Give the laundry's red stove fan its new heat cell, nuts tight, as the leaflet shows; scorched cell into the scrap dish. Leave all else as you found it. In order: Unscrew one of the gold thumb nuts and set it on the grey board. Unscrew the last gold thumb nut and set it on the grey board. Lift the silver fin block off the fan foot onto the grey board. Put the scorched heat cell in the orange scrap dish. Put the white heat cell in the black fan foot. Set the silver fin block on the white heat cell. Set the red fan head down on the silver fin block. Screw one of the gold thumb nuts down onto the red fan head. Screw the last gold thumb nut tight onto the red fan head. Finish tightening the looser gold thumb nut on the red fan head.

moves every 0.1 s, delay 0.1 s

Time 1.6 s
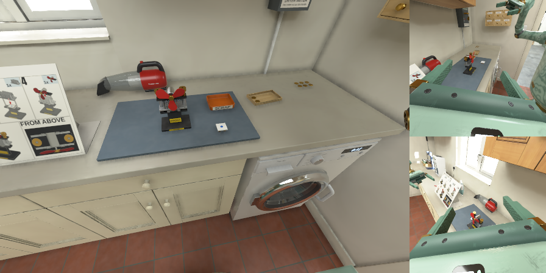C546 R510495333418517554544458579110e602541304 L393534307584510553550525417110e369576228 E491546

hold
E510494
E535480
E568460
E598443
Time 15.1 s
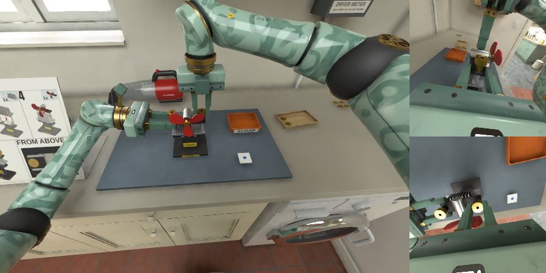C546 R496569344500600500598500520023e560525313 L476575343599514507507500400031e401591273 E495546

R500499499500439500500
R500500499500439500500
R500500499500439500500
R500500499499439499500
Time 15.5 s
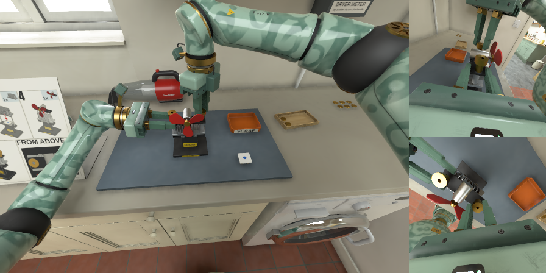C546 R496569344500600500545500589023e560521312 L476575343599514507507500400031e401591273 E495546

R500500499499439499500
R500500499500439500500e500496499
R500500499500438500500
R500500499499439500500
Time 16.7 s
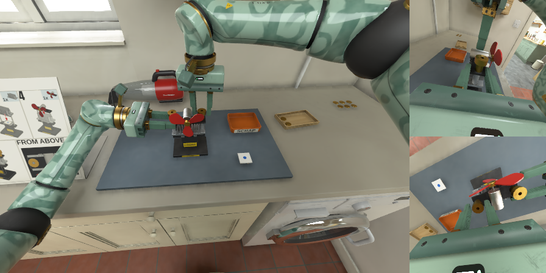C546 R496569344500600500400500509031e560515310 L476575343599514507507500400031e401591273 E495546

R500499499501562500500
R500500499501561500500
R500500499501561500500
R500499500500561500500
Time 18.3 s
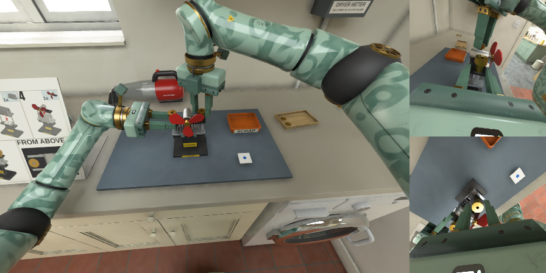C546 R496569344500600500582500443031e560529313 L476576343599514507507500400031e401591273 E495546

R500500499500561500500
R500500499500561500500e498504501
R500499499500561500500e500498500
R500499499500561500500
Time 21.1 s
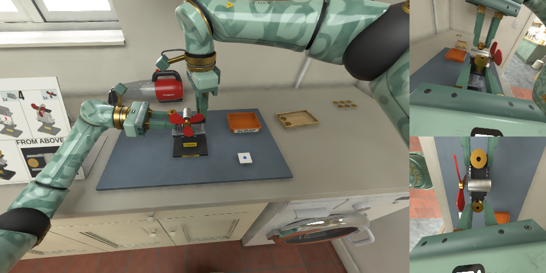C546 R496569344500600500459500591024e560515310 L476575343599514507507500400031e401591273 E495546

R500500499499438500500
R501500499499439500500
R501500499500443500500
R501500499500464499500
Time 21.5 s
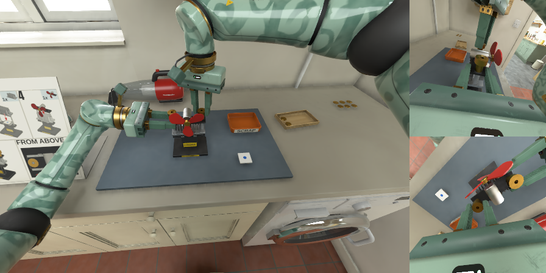C546 R496568344499600500403499524024e560513310 L476575343599514507507500400031e401591273 E495546

R501500499500486499500
hold
hold
R501500499500507500510e500504502
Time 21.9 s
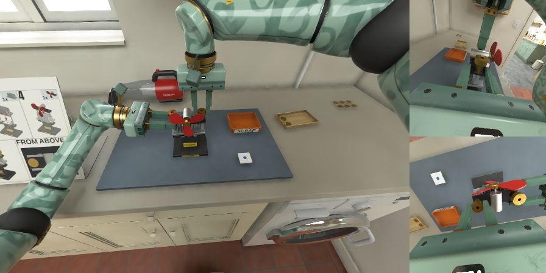C546 R496568344500600500400500492024e560512309 L476575343599514507507500400031e401591273 E495546

R501500499500517500507
R500500500500535499500
R500499499500551499500
R500499499500560500500
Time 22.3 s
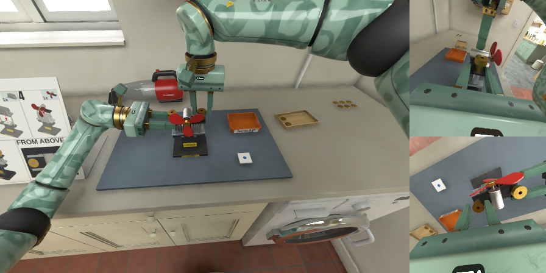C546 R496569344500600500402500518031e560514310 L476575343599514507507500400031e401591273 E495546

R500499499501561500500
R500500500501562500500
R500500499501561500500
R500499500501561500500e502509503 Le500500500
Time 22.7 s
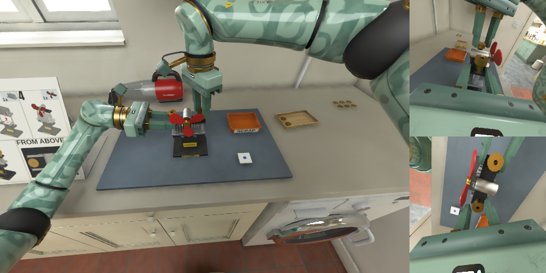C546 R496569344500600500442500581031e560515310 L476575343599514507507500400031e401591273 E495546

R500499499500562500500
R500500499500561500500
R500500499501561500500
R500499499501561500500
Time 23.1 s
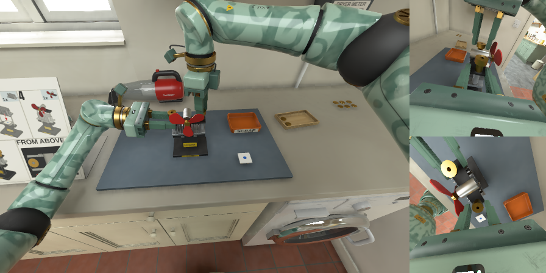C546 R496569344500600500538500593031e560518311 L476575343599514507507500400031e401591273 E495546

R500499500501561500500
R500499500500561500500
R500500499500561500500
R500500499501562500500
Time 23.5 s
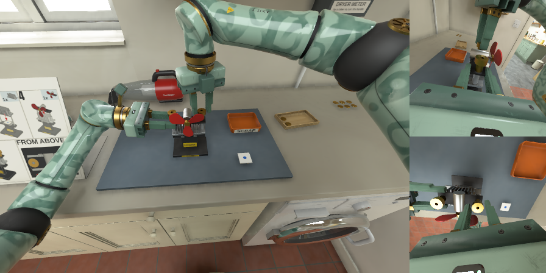C546 R496569344500600500596500529031e560521312 L476575343599514507507500400031e401591273 E495546

R500500499501562500500e501511502
R500500499500561500500
R500499499500561500500
R500499499500561500500
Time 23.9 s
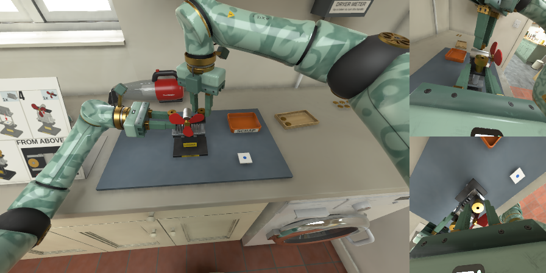C546 R496569344500600500582500443031e560525313 L476575343599514507507500400031e401591273 E495546

R500499499500561500500
R500500499500562500500e497513502
R500500499500561499500
R500500499500561500500
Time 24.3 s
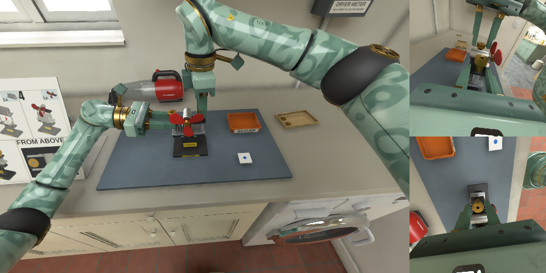C546 R496569344500600500506500400031e560529313 L476575343599514507507500400031e401591273 E495546

R500500499501556500469
R501500499500529500500
R500500499500497500500
R500500499500468500500
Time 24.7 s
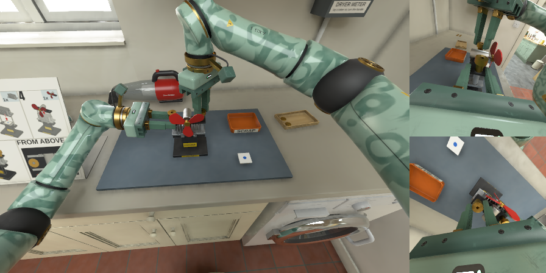C546 R496569344500600500439500420025e559533314 L476575343599514507507500400031e401591273 E495546

R500500499500449500500
R500499499500440500500
R501500499500439499500e501491499
R501500500500439499500
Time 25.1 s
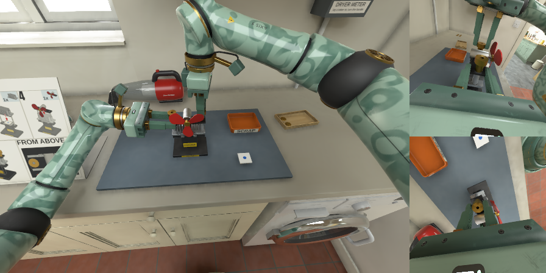C546 R496569344499600500499500400024e560530314 L476575343599514507507500400031e401591273 E495546

R501500500500438499500
R501500500500439500500
R501500500500440500500
R500500500500439499500
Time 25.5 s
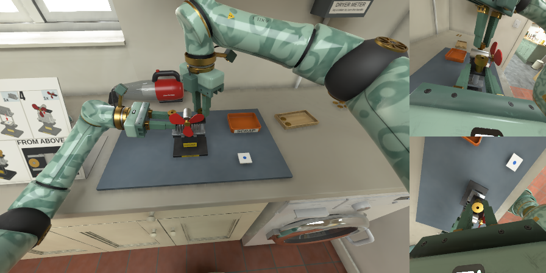C546 R496569344499600500577500436024e560526313 L476576343599514507507500400031e401591273 E495546

R500500500500438499500
R500500500500438500500
R500500500500439500500e500496499
R500500500500438500500
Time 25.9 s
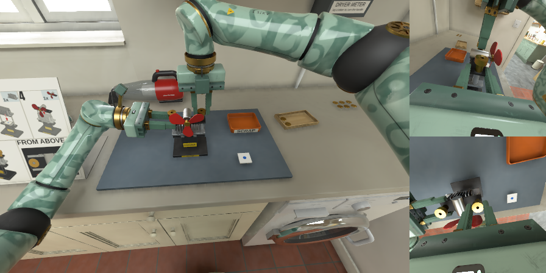C546 R496569344500600500598500520024e560521312 L476576343599514507507500400031e401591273 E495546

R500500500500439500500
R500500500500439500500
R500500500500438500500
R500500500500438500500
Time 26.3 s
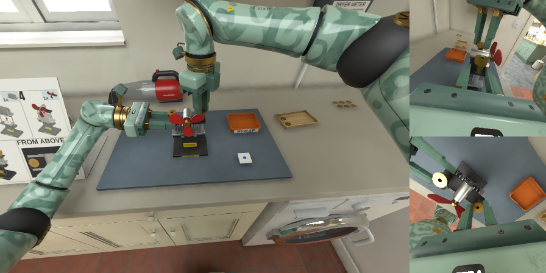C546 R496569344500600500546500589024e560518311 L476575343599514507507500400031e401591273 E495546

R500500500500439500500
R500500500500439499500
R500500499500439499500
R500500499500439500500
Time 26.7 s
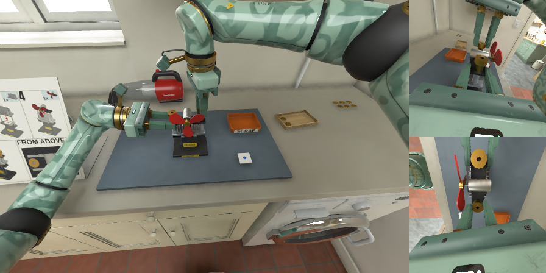C546 R496569344500600500459500591024e560515310 L476575343599514507507500400031e401591273 E495546

R500500499499439500500
R500500499499439500500e498499500
R500500499499444500510
R501500499500470499507
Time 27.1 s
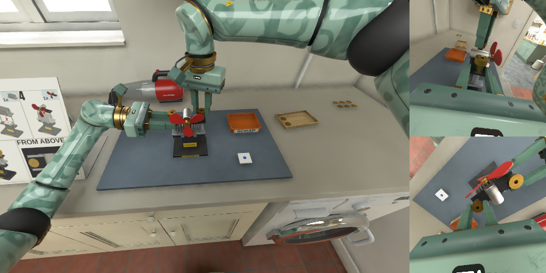C546 R496569344500600500403499524024e560514310 L476575343599514507507500400031e401591273 E495546

R500499499500502499500
R500499499500532500500
R500499500500552500500
R501499500501560500500
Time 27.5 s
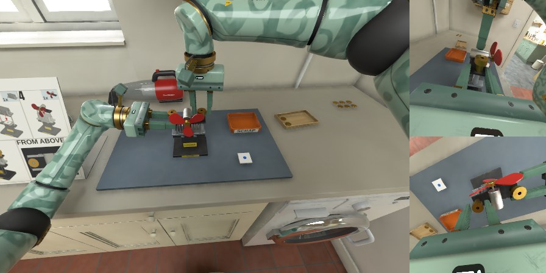C546 R496569344500600500402500517031e559513310 L476575343599514507507500400031e401591273 E495546

R500499499501561500500
R500500499501562500500
R500500499500562500500
R500499499500561500500e502509503
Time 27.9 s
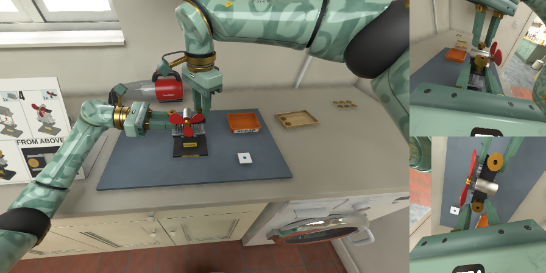C546 R496569344500600500452500587031e560515310 L476575343599514507507500400031e401591273 E495546

R500499499501561500500
R500500500501561500500
R500499499501562500500
R500500499501562500500
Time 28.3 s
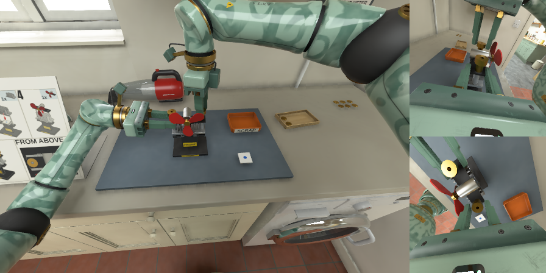C546 R496568344500600500537500593031e560517311 L476575343599514507507500400031e401591273 E495546

R500500499501562500500
R500500499500561500500
R500499499500561500500
R500499500501561500500e500510502
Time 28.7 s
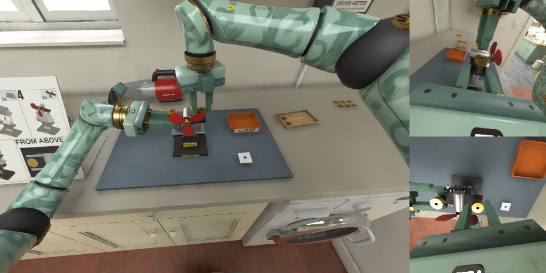C546 R496568343500600500596500528031e560520312 L476575343599514507507500400031e401591273 E495546

R500500499501561500500
R500500499500561500500
R500500499500561500500
R500499499500561500500
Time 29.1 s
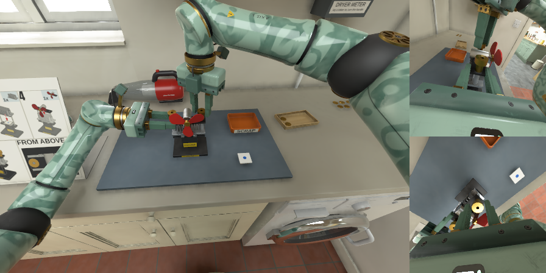C546 R496569344500600500582500443031e560525313 L476576343599514507507500400031e401591273 E495546

R500499499500561500500
R500500499500561500500e498513502
R500500499500561500500
R500499499500561499500
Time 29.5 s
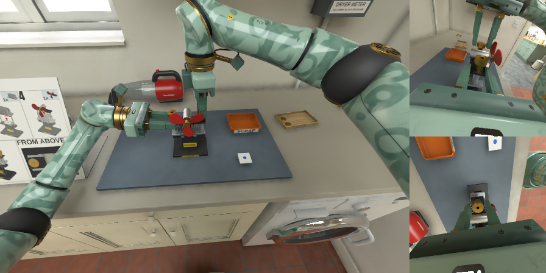C546 R496569344500600500506500400031e560529313 L476575343599514507507500400031e401591273 E495546

R500499499500557499500
R500500499501536500500
hold
R501499500500502500500
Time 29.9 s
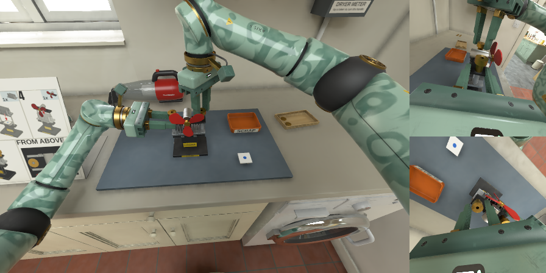C546 R496569344500600500436500423031e559532314 L476575343599514507507500400031e401591273 E495546

hold
hold
R500500499500493500469
R500500499500483500500
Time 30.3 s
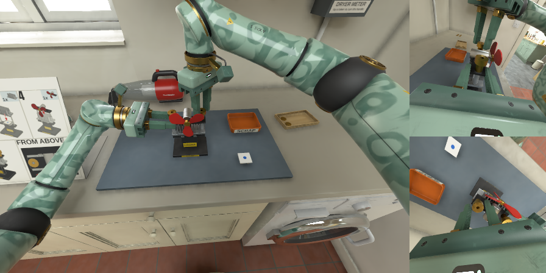C546 R496568344500600500435500424031e559532314 L476575343599514507507500400031e401591273 E495546

R500499499500465500500
R500499499500449500500
R500499499500441500500e502492499
R501499499500439500500
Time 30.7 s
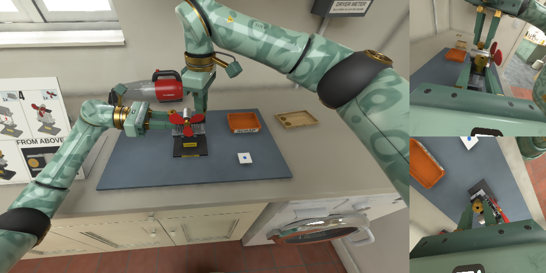C546 R496569344500600500476500403023e559530314 L476575343599514507507500400031e401591273 E495546

R501499499500439500500
R501499499500439500500
R501499500499439499500
R501499500500439499500
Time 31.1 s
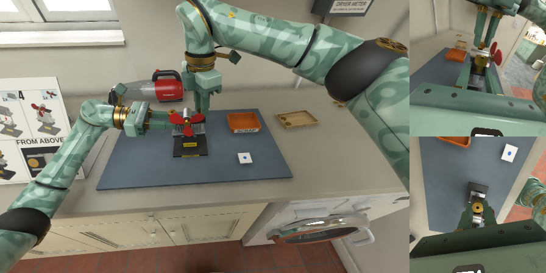C546 R496568344499600500561501421023e560526313 L476575343599514507507500400031e401591273 E495546

R501499500500438500500
R500499499500439500500
R500499499500439500500
R500500499500438500500e499495499
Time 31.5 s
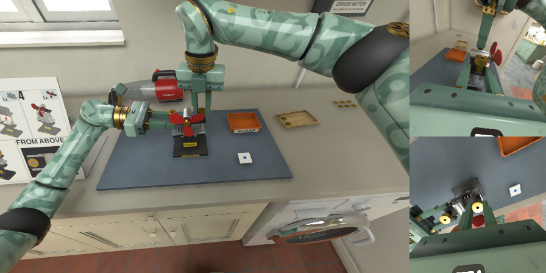C546 R496568344500600500600500498023e560521312 L476575343599514507507500400031e401591273 E495546

R500500499500439500500
R500500499500439500500
R500500499500439499500
R500500499500439499500
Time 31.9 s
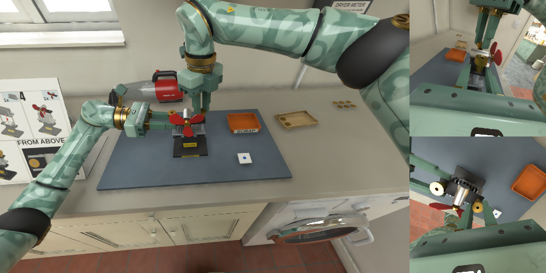C546 R496569344500600500564500577023e560519311 L476576343599514507507500400031e401591273 E495546

R500499499500439500500
R500499499499438500500
R500500499499438499500
R500500499500439500500e498498500
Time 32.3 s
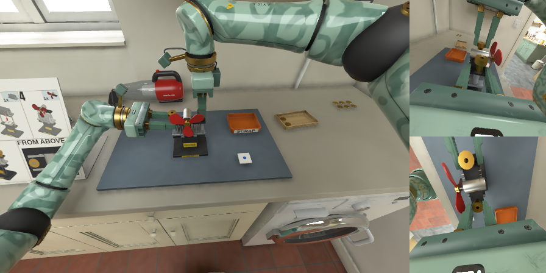C546 R496569344500600500480500598023e560516310 L476576343599514507507500400031e401591273 E495546

R500500499499439500500
R500500499499438500500
R500500499500439500500
R500500499500444499510
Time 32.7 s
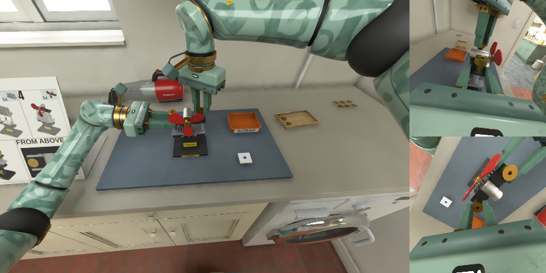C546 R496568344500600500411500545023e560514310 L476575343599514507507500400031e401591273 E495546

R501500499500471499508
R501499499500503500500
R501499499500532500500
R500499499500551500500
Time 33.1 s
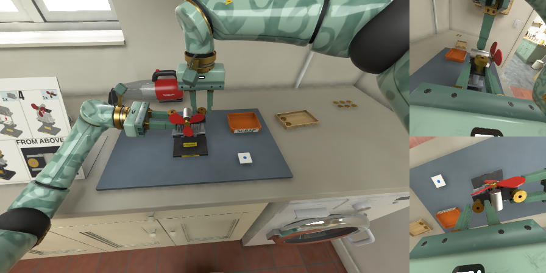C546 R496568344500600500400500503031e560512309 L476575343599514507507500400031e401591273 E495546

R500499500500559500500
R500499500501562500500
R500499499501562500500e502508503
R500499499501561500500
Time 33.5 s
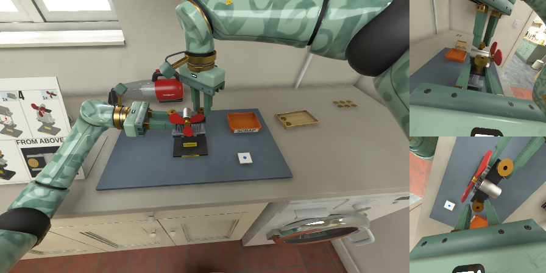C546 R496568344500600500433500575031e559514310 L476575343599514507507500400031e401591273 E495546

R500500499501561500500
R500500499500561500500
R500500499500561500500
R500499499501561500500
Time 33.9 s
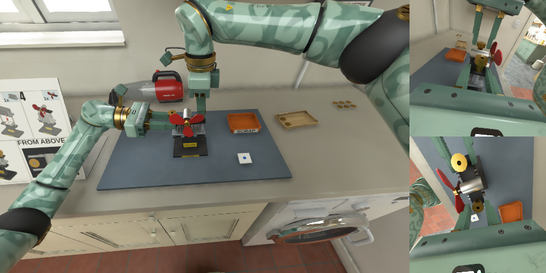C546 R496569344500600500517500599031e560517311 L476576343599514507507500400031e401591273 E495546

R500499499501561500500
R500500499501561500500
R500500500501561500500
R500499499500561500500
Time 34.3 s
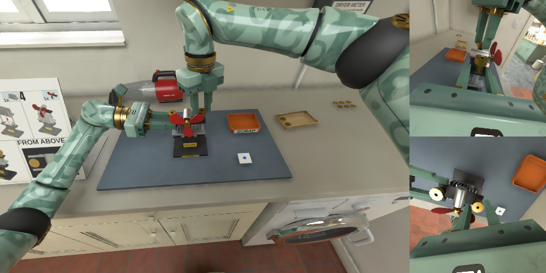C546 R496569344500600500587500549031e560520312 L476576343599514507507500400031e401591273 E495546

R500499499500561500500e499512503
R500500499501562500500
R500500499501562500500
R500499499500560500500
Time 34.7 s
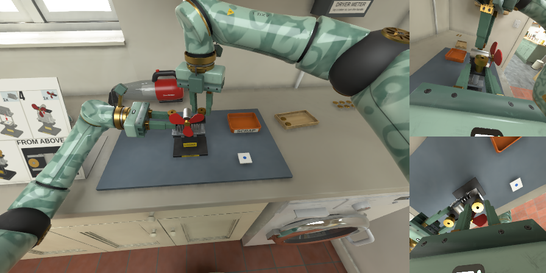C546 R496568344500600500596500473031e560524313 L476575343599514507507500400031e401591273 E495546

R500500499500561500500
R500500499500562500500
R500499499500561500500
R500499499500561500500
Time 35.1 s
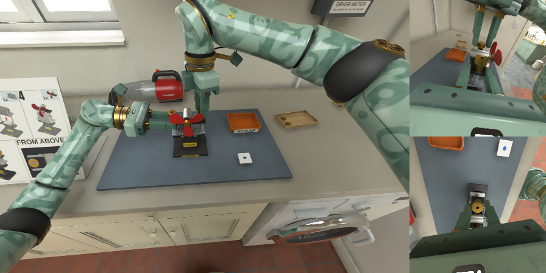C546 R496568344500600500529500404031e560527313 L476575343599514507507500400031e401591273 E495546

R500499499500561500500
R500500499500556500469
hold
R500500499500498500500
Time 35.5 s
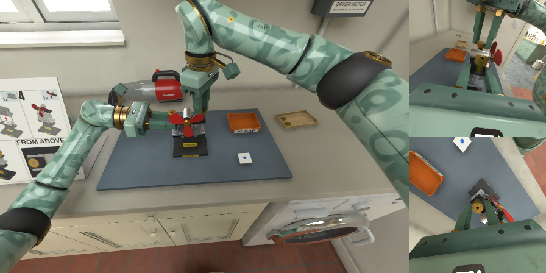C546 R496568344500600500445500416025e559531314 L476575343599514507507500400031e401591273 E495546

R500500499500468500500
R500500499500448500500e502492499
R500500499500439500500
R500500499500439500500
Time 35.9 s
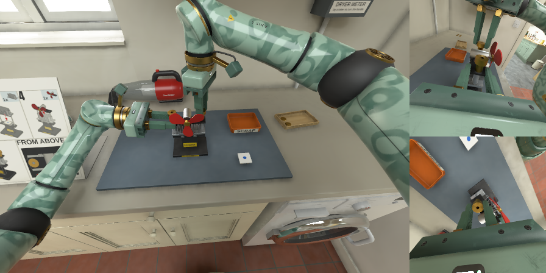C546 R496568344500600500476500403024e559529313 L476575343599514507507500400031e401591273 E495546

R500500499500439500500
R500500499500439499500
R500500499500438499500e499494499
R500500499500439500500
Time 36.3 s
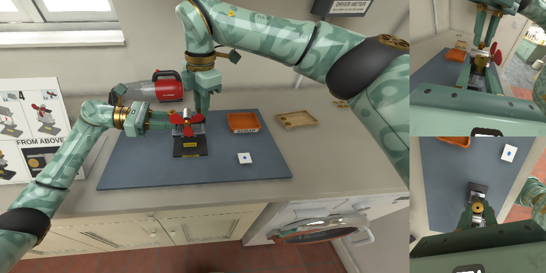C546 R496568344500600500561500421024e560525313 L476575343599514507507500400031e401591273 E495546

R500500499499439500500
R500500499499439500500
R500500499500438500500
R500500499500438500500
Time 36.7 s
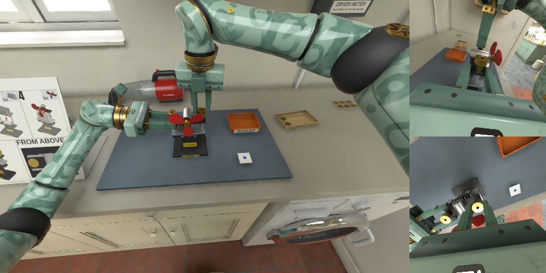C546 R496568344500600500600500498024e560522312 L476575343599514507507500400031e401591273 E495546

R501500499500439500500
R500500499500439500500
R500500499500438500500
R500500499500439500500
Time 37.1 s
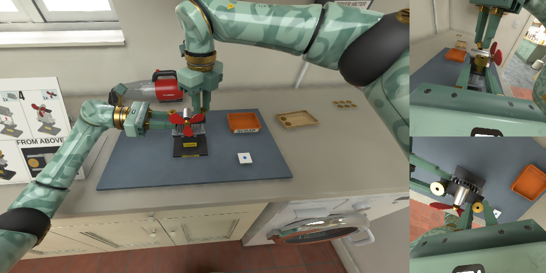C546 R496568344500600500564500577024e560518311 L476575343599514507507500400031e401591273 E495546

R501500499499439500500
R501500499499439499500
R501500499500439499500
R501500499500439500500e499498500
